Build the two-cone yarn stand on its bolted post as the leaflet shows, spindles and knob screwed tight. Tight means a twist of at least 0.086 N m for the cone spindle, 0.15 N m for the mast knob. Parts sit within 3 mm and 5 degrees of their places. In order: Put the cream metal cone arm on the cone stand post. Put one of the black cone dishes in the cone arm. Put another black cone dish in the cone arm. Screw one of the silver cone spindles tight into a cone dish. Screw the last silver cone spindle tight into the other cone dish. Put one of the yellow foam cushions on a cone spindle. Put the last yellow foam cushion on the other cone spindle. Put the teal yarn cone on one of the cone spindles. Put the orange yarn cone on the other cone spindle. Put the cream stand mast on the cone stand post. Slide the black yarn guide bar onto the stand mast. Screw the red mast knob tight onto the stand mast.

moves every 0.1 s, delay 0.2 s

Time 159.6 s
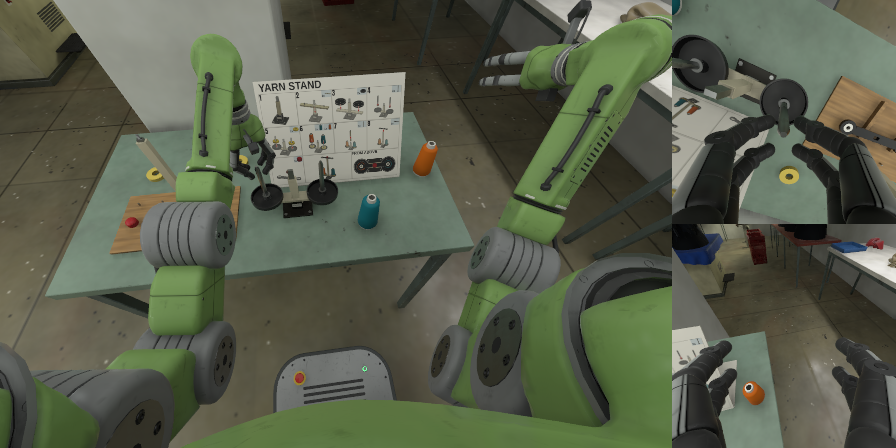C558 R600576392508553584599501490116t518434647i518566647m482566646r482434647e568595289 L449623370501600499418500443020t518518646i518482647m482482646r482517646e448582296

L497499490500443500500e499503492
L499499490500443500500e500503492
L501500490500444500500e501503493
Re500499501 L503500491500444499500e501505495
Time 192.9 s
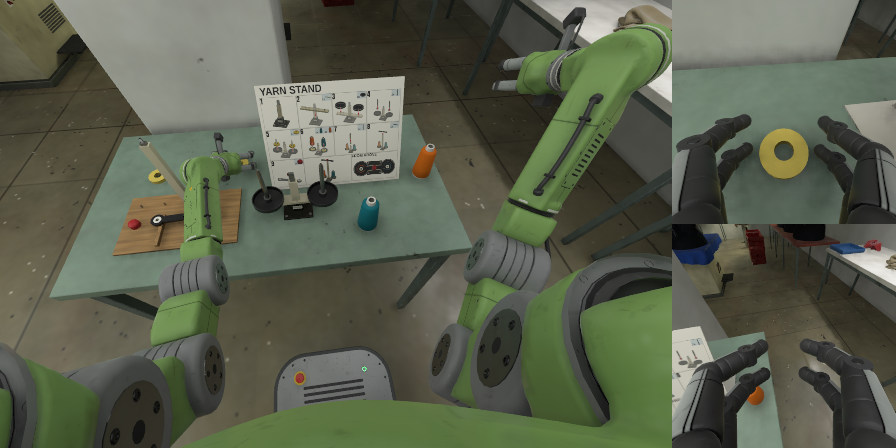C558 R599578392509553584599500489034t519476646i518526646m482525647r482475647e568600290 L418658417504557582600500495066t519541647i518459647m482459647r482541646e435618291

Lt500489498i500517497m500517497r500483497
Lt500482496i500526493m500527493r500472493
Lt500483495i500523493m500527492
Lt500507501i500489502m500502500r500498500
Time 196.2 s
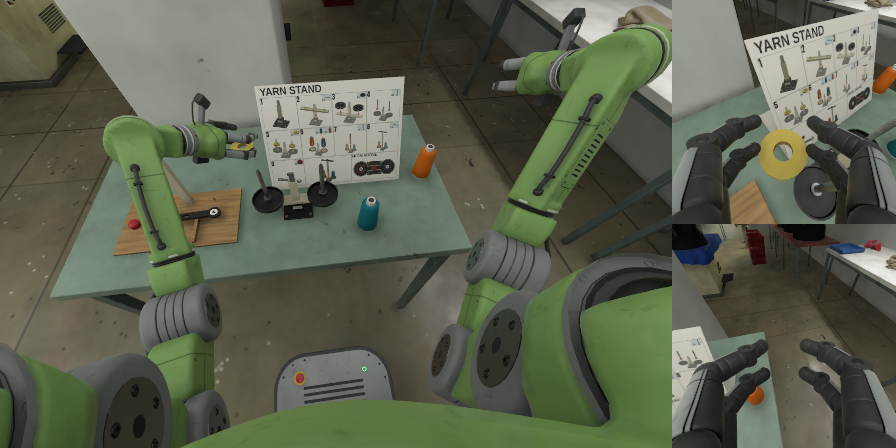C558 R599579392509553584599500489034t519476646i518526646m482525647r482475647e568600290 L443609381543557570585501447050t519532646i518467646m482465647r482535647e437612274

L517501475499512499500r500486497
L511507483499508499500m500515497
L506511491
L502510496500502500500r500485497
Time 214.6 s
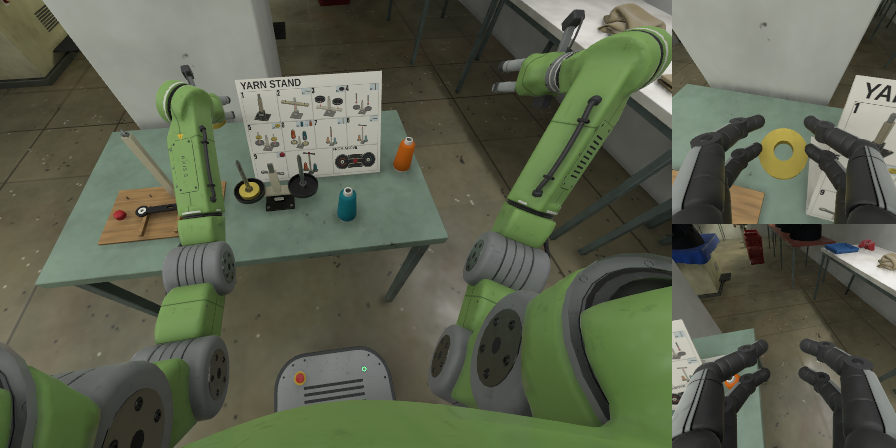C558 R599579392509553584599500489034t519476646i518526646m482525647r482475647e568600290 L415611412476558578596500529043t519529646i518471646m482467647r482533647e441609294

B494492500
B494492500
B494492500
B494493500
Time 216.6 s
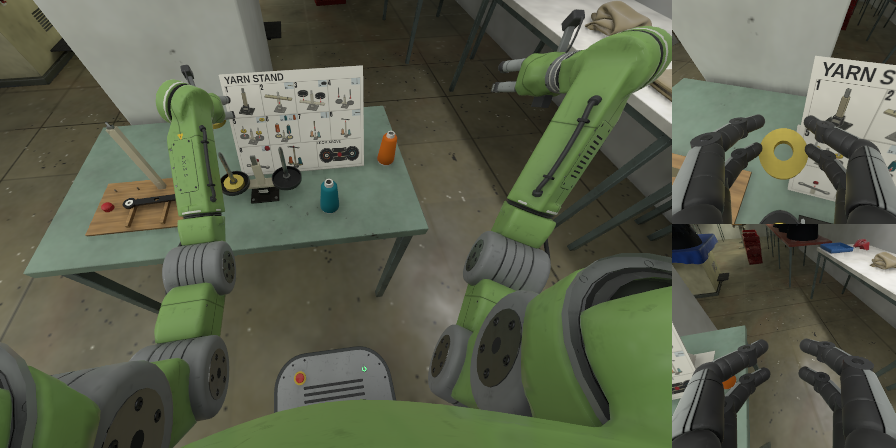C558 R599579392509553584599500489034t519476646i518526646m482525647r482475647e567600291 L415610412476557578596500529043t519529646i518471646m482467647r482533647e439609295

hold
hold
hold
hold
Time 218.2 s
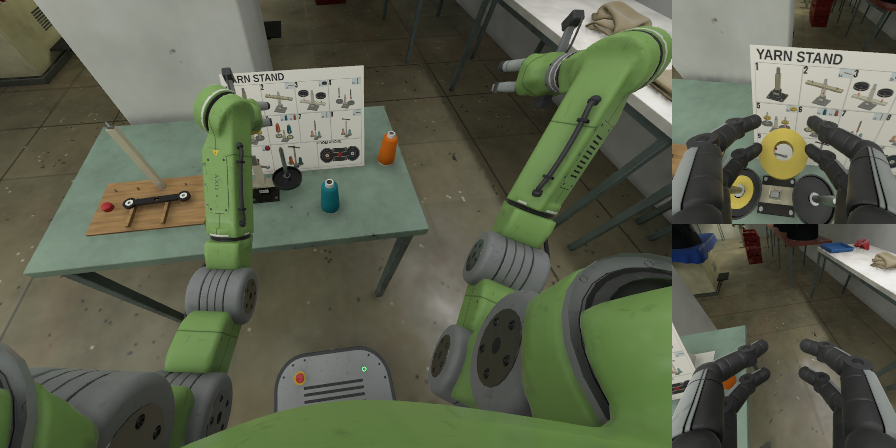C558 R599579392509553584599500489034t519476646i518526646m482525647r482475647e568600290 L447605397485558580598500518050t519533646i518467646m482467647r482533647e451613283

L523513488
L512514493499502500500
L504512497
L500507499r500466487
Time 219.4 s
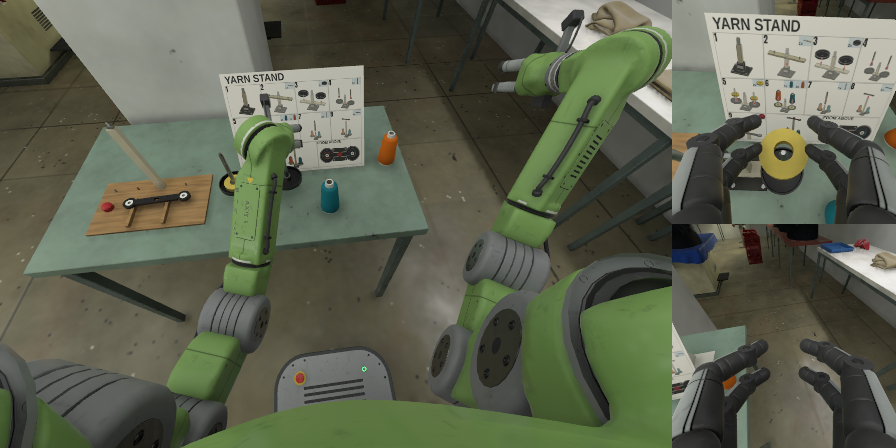C558 R599579392509553584599500489034t519476646i518526646m482525647r482475647e568600290 L463614389490559580599500512050t519533646i518467646m482467646r482533646e456619275

L499527499
L499530499
L499531499
L499528499r500467488
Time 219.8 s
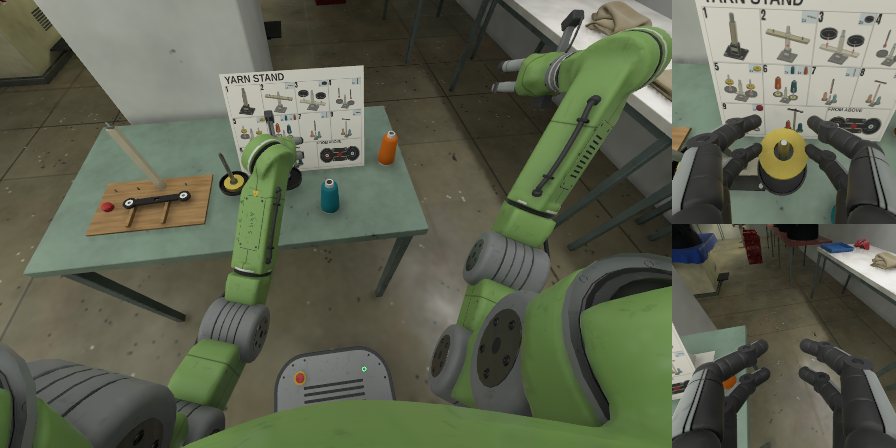C558 R599579392509553584599500489034t519476646i518526646m482525647r482475647e568600290 L463625389490559580599500512050t519533646i518467646m482467646r482533646e455623272

L500524498
L500520498m500533488
L500515499
L499510499
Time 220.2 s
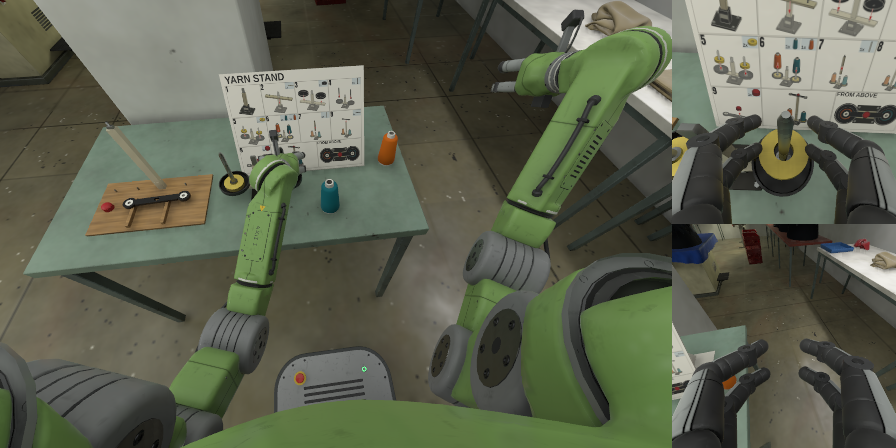C558 R599579392509553584599500489034t519476646i518526646m482525647r482475647e568600290 L463637389490559580599500512050t519533646i518467646m482467646r482533646e454627268

L499508499
L499507499
L499506499
L499504499
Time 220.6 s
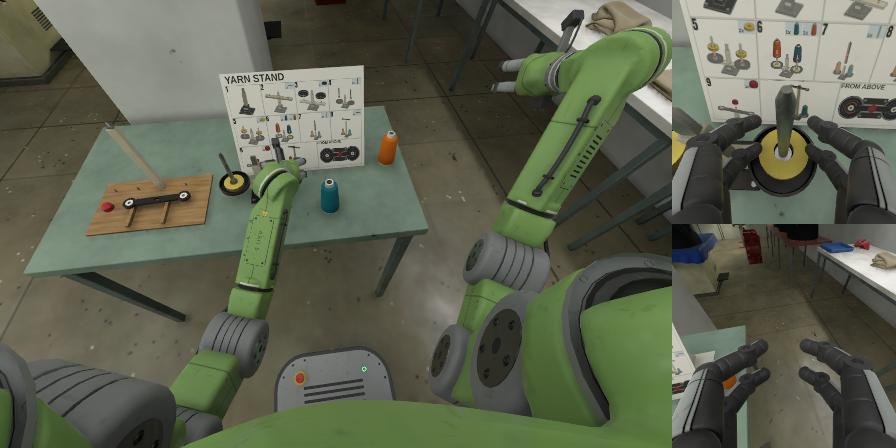C558 R599579392509553584599500489034t519476646i518526646m482525647r482475647e568600290 L463642389490559580599500512050t519533646i518467646m482467646r482533646e454628267

L499503499
L499503499r500467488
hold
hold
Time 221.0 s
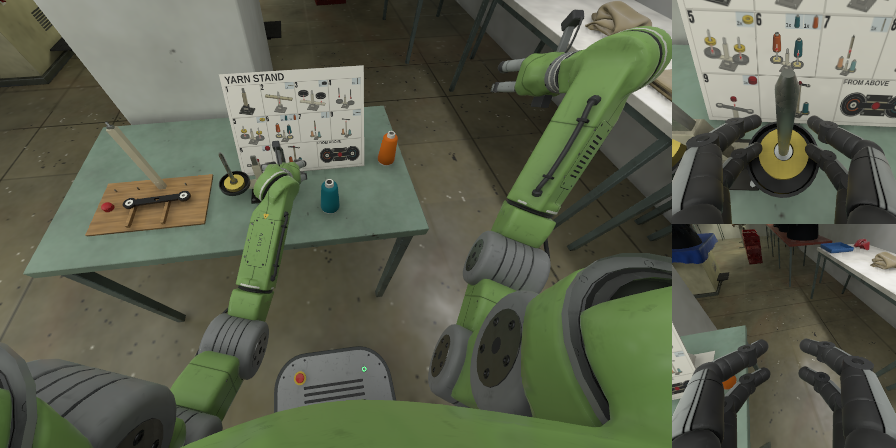C558 R599579392509553584599500489034t519476646i518526646m482525647r482475647e568600290 L463644389490559580599500512050t519533646i518467646m482467646r482533646e454629266

hold
L500498499t500506500i500494500m500527490r500473490
L500497499t500511500i500489500m500520493r500479493
L499496499t500512500i500488500m500517494r500483494
L499496499m500515496r500485496
Lm500513497r500488497
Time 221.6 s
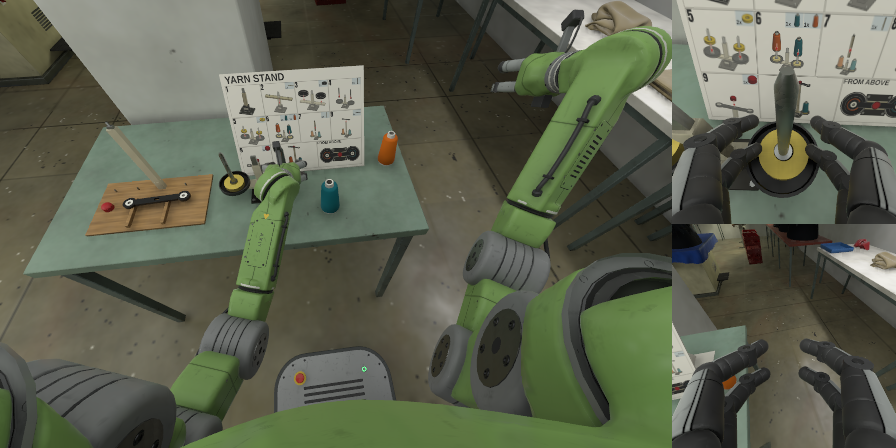C558 R599579392509553584599500489034t519476646i518526646m482525647r482475647e568600290 L463644389490559580599500512066t519541646i518460646m482467645r482533646e454629266

Lm500510498r500490498
Lm500508499r500492499
Lm500506499r500494499
Lm500503500r500496500
Lm500501500r500498500
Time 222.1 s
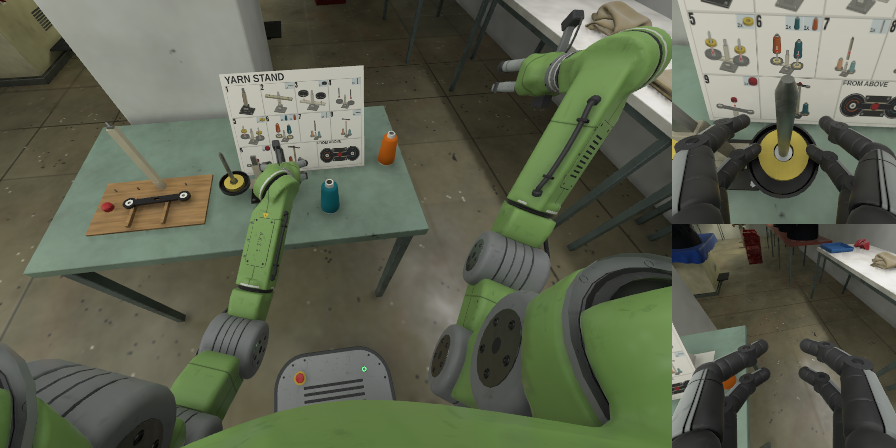C558 R599579392509553584599500489034t519476646i518526646m482525647r482475647e568600290 L463643389490559580599500512076t519546646i518454646m482466646r482534646e454629267

Lm500499501r500501501
L499499499499500500500m500497501r500503501
Lm500496501r500504501
Lm500493500r500507500
Lm500492500r500508500
Lm500493500r500507500
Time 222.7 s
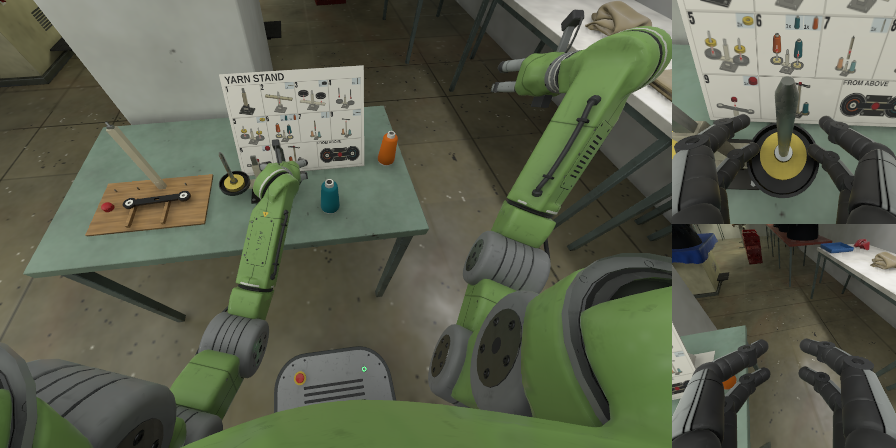C558 R599579392509553584599500489034t519476646i518526646m482525647r482475647e568600290 L463643389490559580599500512076t519546646i518454646m482462647r482538647e454629267

hold
hold
hold
hold
R492502496500498500500t500495501i500504501m500505500r500495500 L500494492
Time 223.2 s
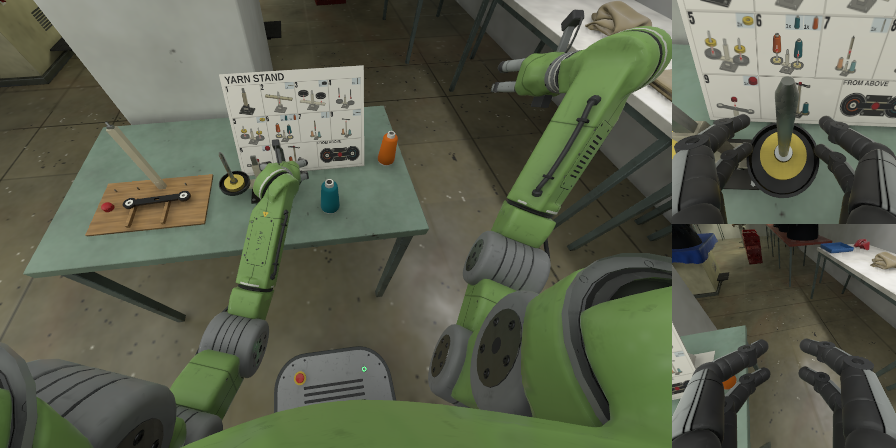C558 R599579392509553584599500489034t519476646i518526646m482525647r482475647e568600290 L463643389490559580599500512076t519546646i518454646m482454647r482545647e454629267

R483506493500495500500t500489501i500510501m500510500r500489500 L501487484
R472510490500493500500t500485500i500515500m500515500r500485500 L503479475
R463514488499490500500t500483500i500517500m500517500r500483500 L502471469
R456517486499488500500t500487500i500514500m500514500r500486500 L494464465e497498483
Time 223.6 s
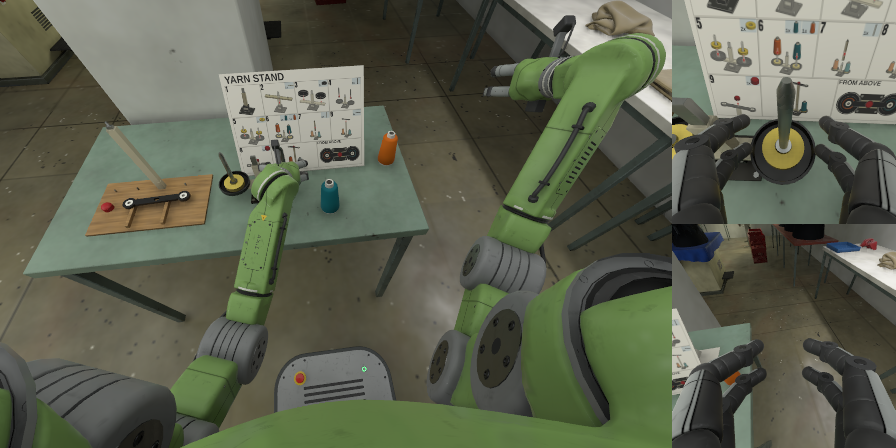C558 R592582390504553585600500495053t519465647i518534647m482534647r482466647e565603287 L464638383490559580599500512076t519546646i518454646m482454647r482546647e453628263

R451520485499486500500 L483460465500499500500e495497484
R449521484499486500500 L470461471500498500500e494494489
R449522484499486500500i500501499 L460463478500497500500e493491494
R448522484499485500500 L453466485500497500500e492491500
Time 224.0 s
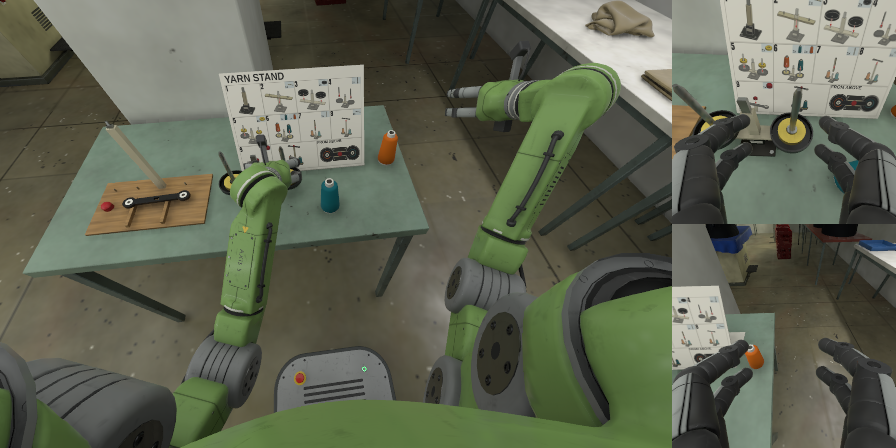C558 R575589385491554584599499511079t519453647i518547647m482547647r482453647e560607282 L459623371490559580599500512076t519546646i518454646m482454647r482546647e452627257

R449522485499485500500 L449468489501497500500e491491505
R449523485499485501500 L447470492501496500500e490490509
R449523485499485501500 L446472495501496501500e488489512
R449523485499485500500 L446473497501497501500e485488514
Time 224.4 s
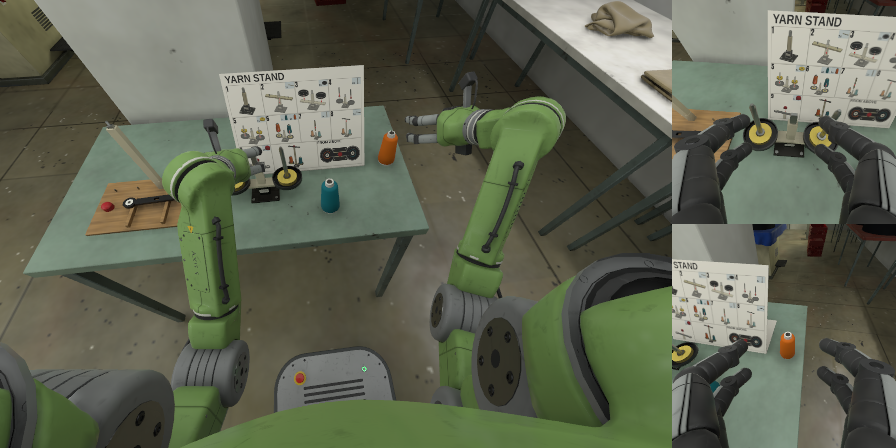C558 R552599379474555580595499532079t519452647i518548646m482547647r482452647e553614274 L439609365487558581599499516076t519546646i518454646m482454647r482546647e448624256

R449525485498485500500 L445474497501497500500e483488516
R450525486499486500500 L445476498501496500500e480487516
R450525486499486500500 L445477500502496501500e478486517
R451526486499486500500 L445477500502496501500e476485517
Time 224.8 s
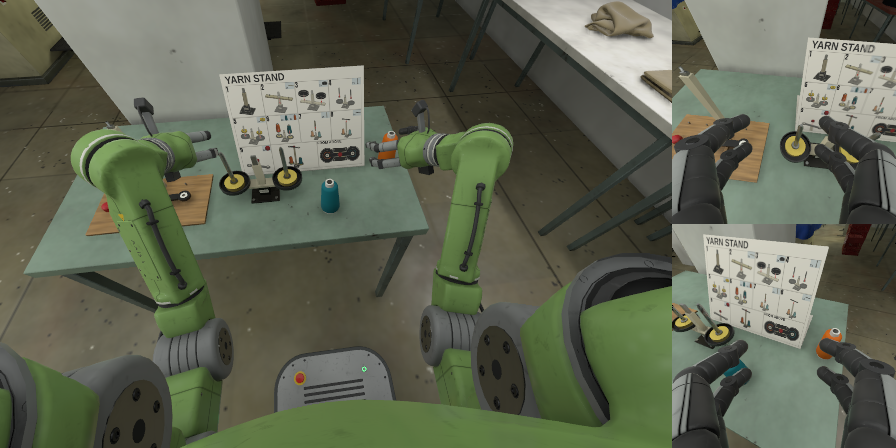C558 R527611372456556570585499553079t519452647i518548646m482548647r482452647e548620265 L412597365483557581598499522076t519546646i518454646m482454647r482546647e440617264

R454527488499487500500 L445477500502496501500
R460526490499489500500 L445477501501496501500
R467524492500491500500 L447478502501496501500
R479522496500494501500 L453481501502497501500
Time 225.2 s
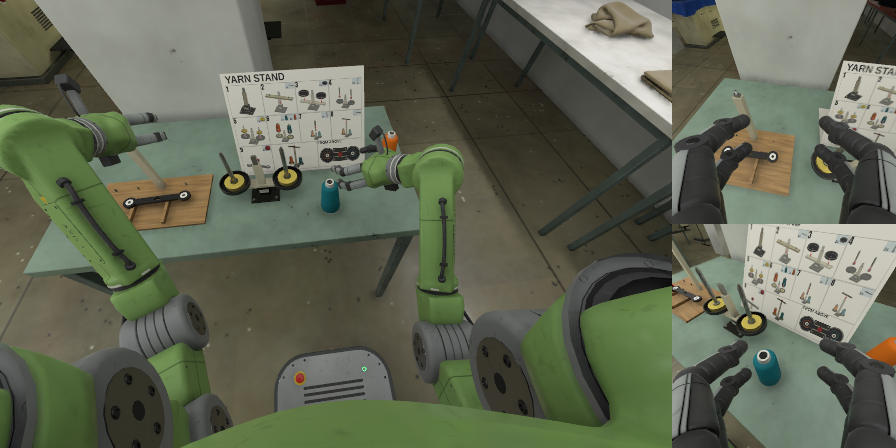C558 R509621368446557562575500566079t519452647i518548646m482548647r482452647e546623263 L391589365479555581597499526076t519546646i518454646m482454647r482546647e432612269

R488518499500497501500 L460484501502497501500
R495510499 L469487501
R499503499500499500500 L478491501501498501500
L489495500
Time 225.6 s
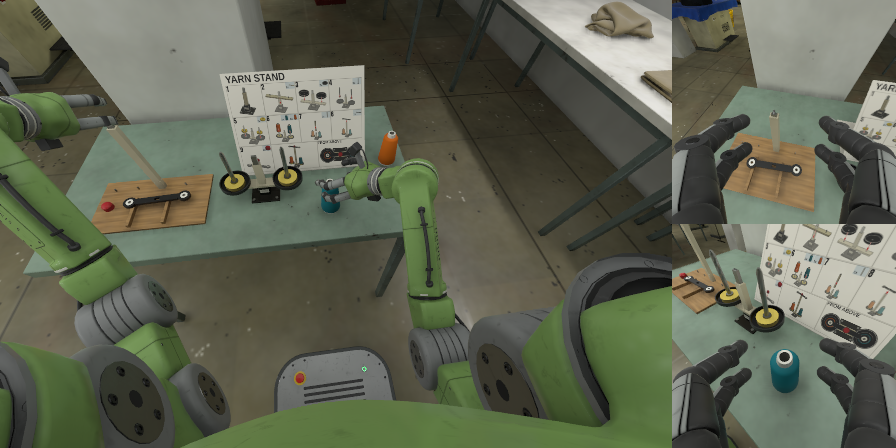C558 R500630366441557557570500572079t519452647i518548646m482548647r482452647e546626261 L371581367475554581596500530076t519546646i518454646m482454647r482546647e421604274

hold
hold
hold
R501499499
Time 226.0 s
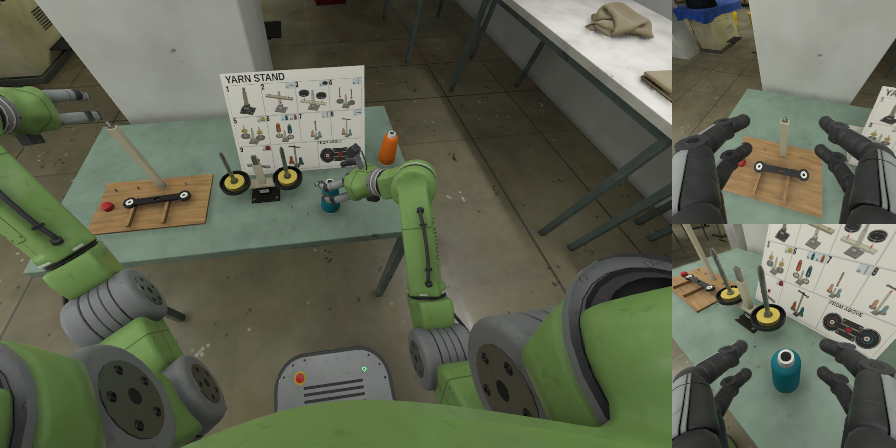C558 R500630366441557557569500572079t519452647i518548646m482548647r482452647e546626261 L366579367474553581595500531076t519546646i518454646m482454647r482546647e417601276

hold
R502499499 L503499500
hold
hold
hold
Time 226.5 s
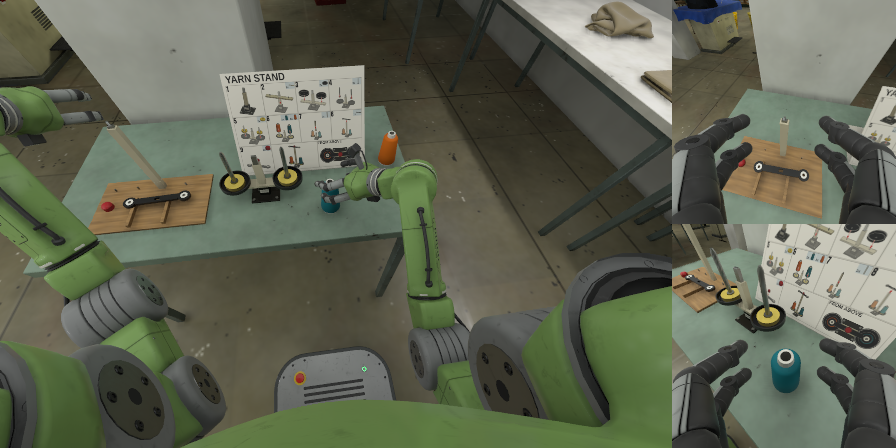C558 R500630366441557557569500572079t519452647i518548646m482548647r482452647e546626261 L367579367474553581595500531076t519546646i518454646m482454647r482546647e418601276

R500505500
R499512501
R498517502
R498521503
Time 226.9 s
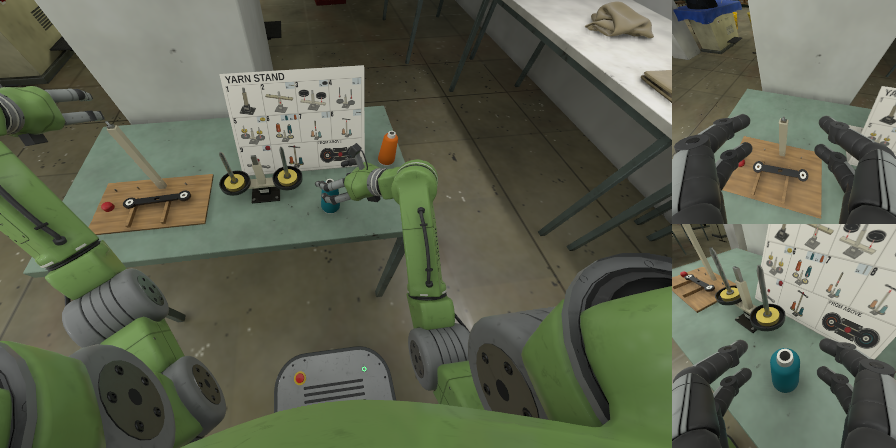C558 R500631366441557557569500572079t519452647i518548646m482548647r482452647e546627261 L367579367474553581595500531076t519546646i518454646m482454647r482546647e418601276

R498523504
R497523503
R497521502
R497517502
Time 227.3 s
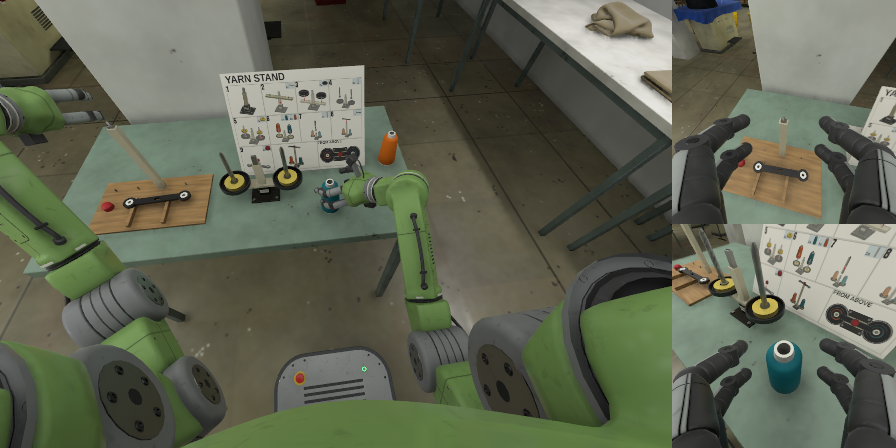C558 R499640368441557557569500572079t519452647i518548646m482548647r482452647e545629260 L367579367474553581595500531076t519546646i518454646m482454647r482546647e418601276

R498512502
R499508501
R500504500
hold
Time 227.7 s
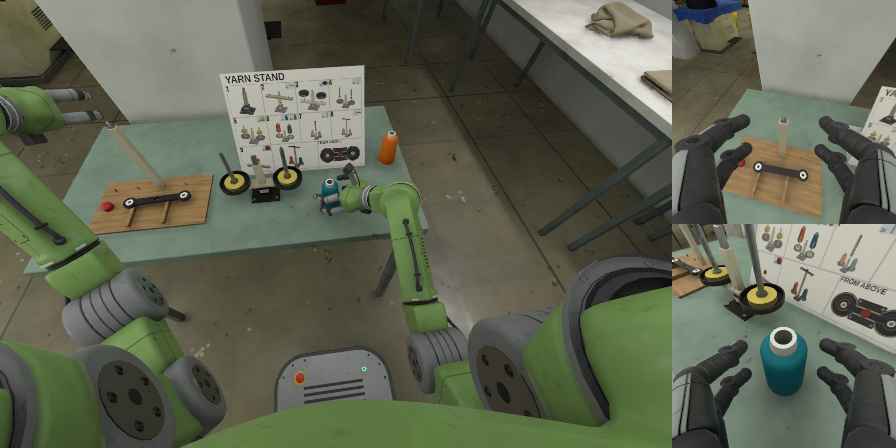C558 R498648369441557557569500572079t519452647i518548646m482548647r482452647e545631260 L367579367474553581595500531076t519546646i518454646m482454647r482546647e418601276

hold
Rt500503500i500497501m500498500r500502500
R501499499t500508500i500491501m500492500r500507500
Rt500511499i500488500m500489499r500511499
Rt500510500i500489500m500488500r500511500
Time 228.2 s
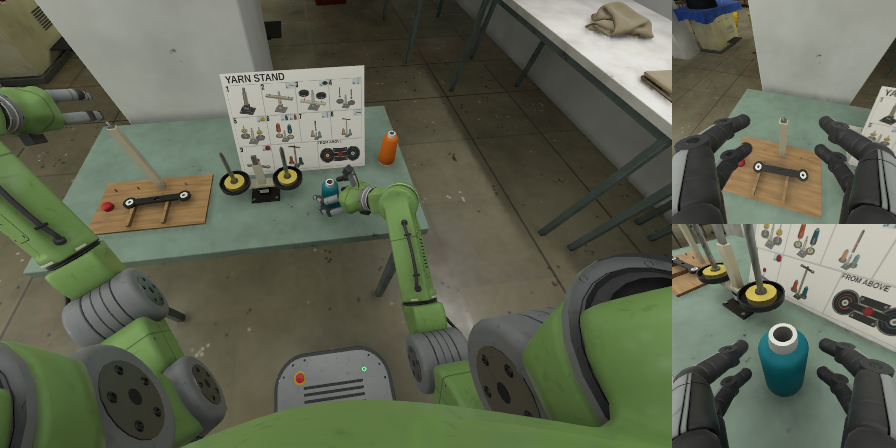C558 R497649370441557557569500572076t519454647i518546647m482547647r482453647e545631260 L367579367474553581595500531076t519546646i518454646m482454647r482546647e418601276

Rt500511500i500488500m500488500r500512500
Rt500511500i500489500m500489500r500512500
Rt500506498i500491498m500491498r500509498
Rt500513496i500480494m500479494r500520494
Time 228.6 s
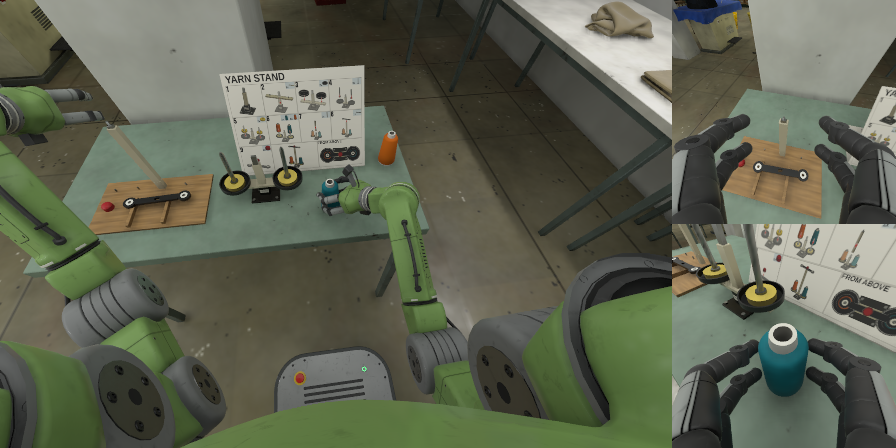C558 R497649370441557557569500572044t519470647i518530647m482531647r482468647e545631260 L367579367474553581595500531076t519546646i518454646m482454647r482546647e418601276

Rt500521493i500469488m500468488r500532488
Rt500522492i500467487m500466487r500535487
Rt500521493
Ri500469488r500533488
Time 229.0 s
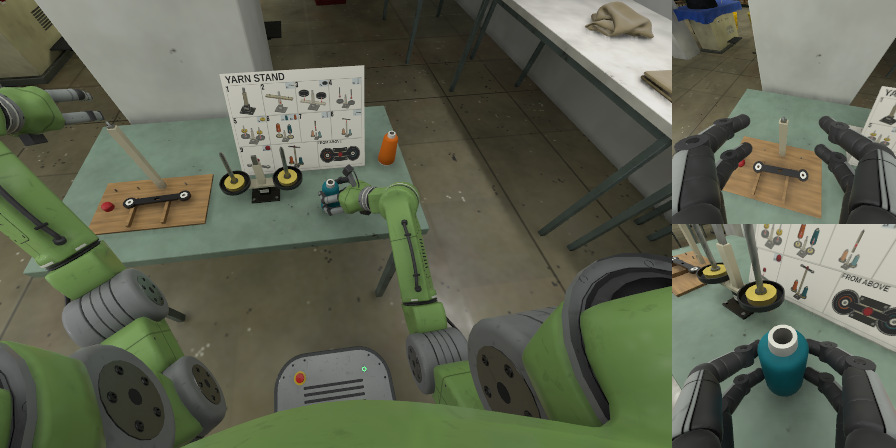C558 R498649370441557557569500572039t519473645i518527646m482529646r482470646e545631260 L367579367474553581595500531076t519546646i518454646m482454647r482546647e418601276

R500498499t499519494m500468488
R500491499r500532489
R500482500t500518494i500470489m500469489r500531489
R499471500
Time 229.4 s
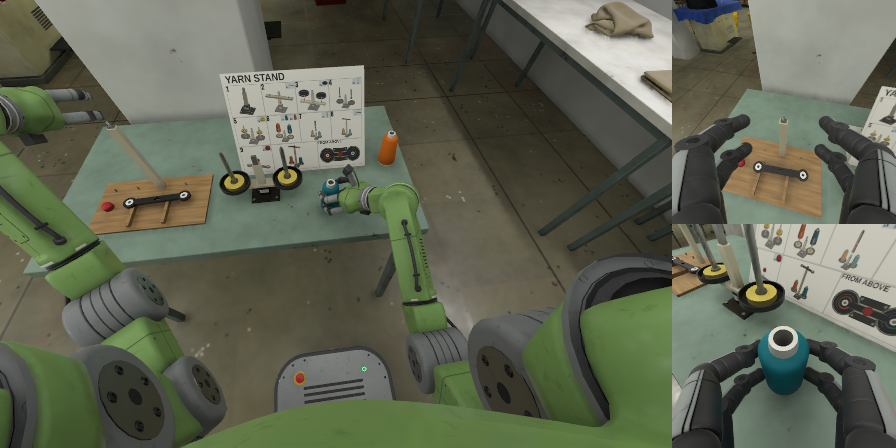C558 R497647369441557557569500572038t518473645i518527646m482529646r482470646e545630260 L367579367474553581595500531076t519546646i518454646m482454647r482546647e418601276

R497461501
R492451504
R486446507i500471489m500470489
R478445510e489480533
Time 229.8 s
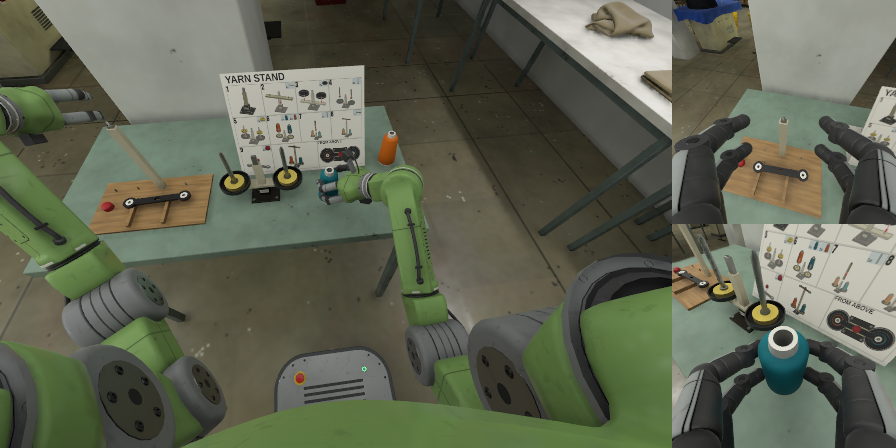C558 R495632371441557557569500572038t519473645i518527646m482529646r482470646e544626265 L367579367474553581595500531076t519546646i518454646m482454647r482546647e418601276

R472447513e485480538
R467451516e482476538
R464455517 Le498503503
R464462517
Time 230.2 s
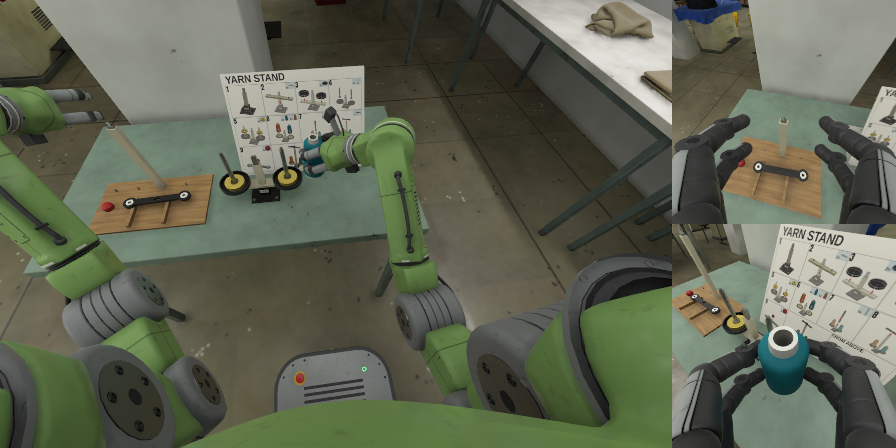C558 R485612376441557557569500572038t519473645i518527646m482529646r482470646e540620276 L367580367474553581595500531076t519546646i518454646m482454647r482546647e418602276

R465470516
R469483514
R476497511
R487507506
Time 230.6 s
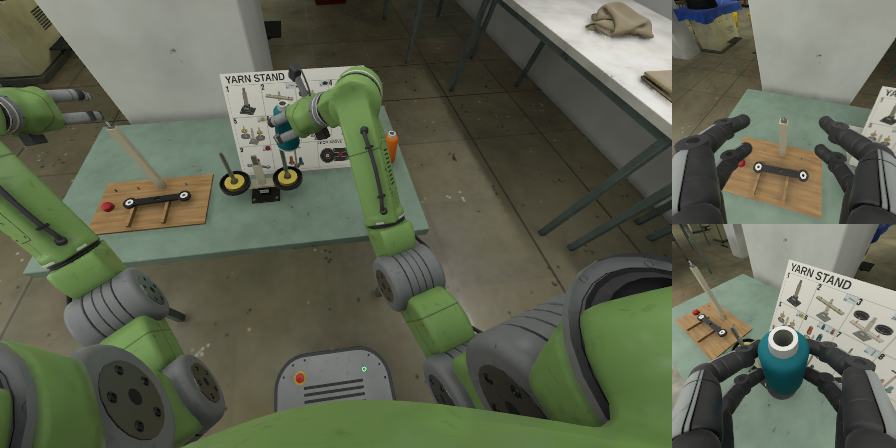C558 R468597384441558557569500572038t519473645i518527646m482529646r482470646e529607292 L367580367474553581595500531076t519546646i518454646m482454647r482546647e418602276

R497510502501499501500
R501509499t499517494r500530489
hold
hold
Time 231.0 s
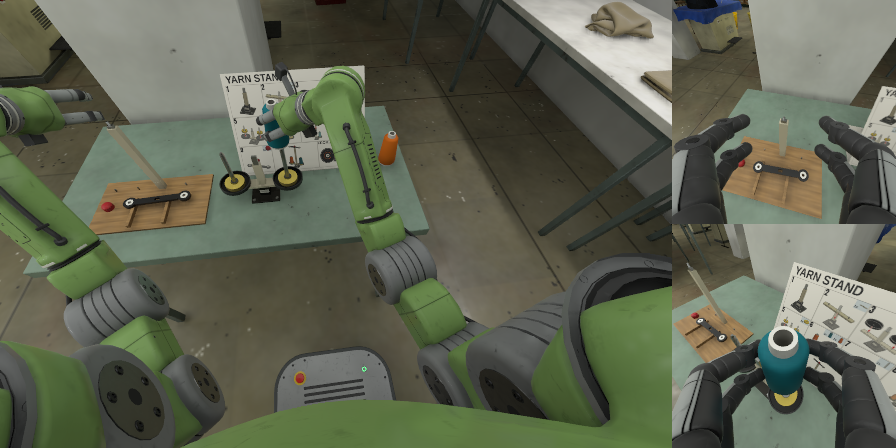C558 R465600386440557556569500573038t519473645i518527646m482529646r482470646e528607293 L367580367474553581595500531076t519546646i518454646m482454647r482546647e418602276

hold
R501499500498501497500
R501498501496501495500
R501500501
